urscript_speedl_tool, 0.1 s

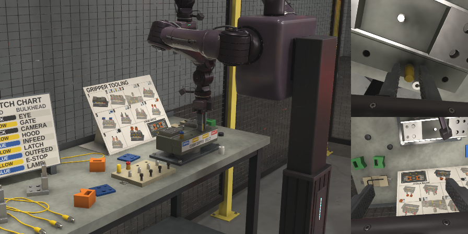R 41 257 2107, 0 100 0, -62 0 -79, 110. L 116 556 1959, 0 100 0, 39 0 92, 28. Base. Camera 657, 0 25 97, 100 -1 0

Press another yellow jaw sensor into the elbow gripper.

speedl(in_tool([0.000, 0.000, 0.000, 0.00, 0.00, 0.00]), a=5) # right
rq_move(0) # right
speedl(in_tool([0.005, -0.010, -0.099, 0.00, 0.00, 0.00]), a=5) # left
rq_move(191) # left
set_base([0.000, 0.000, 0.00])
